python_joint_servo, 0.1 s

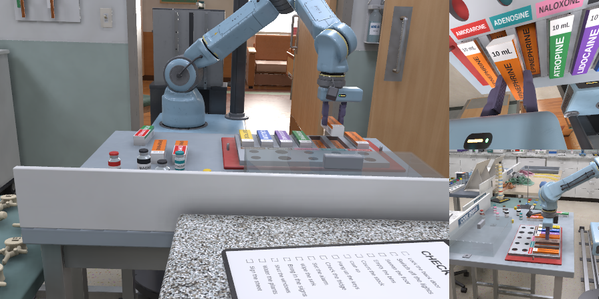R joints -83 48 -56 95 -116 -73 32, 415 404 937, 0 -1 -100, 4 -100 1, 29. Torso joints 489. Base. Camera 1495 142 1189, -95 0 -30, -1 100 3
arm.servo_j([-1.446, 0.835, -0.976, 1.653, -2.027, -1.275, 0.560])
arm.gripper.move(0.029)
torso.move(0.489)
base.move(0.000, 0.000, 0.000)

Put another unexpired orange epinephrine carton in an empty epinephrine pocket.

arm.servo_j([-1.436, 0.876, -0.947, 1.618, -2.007, -1.260, 0.574])
arm.gripper.move(0.028)
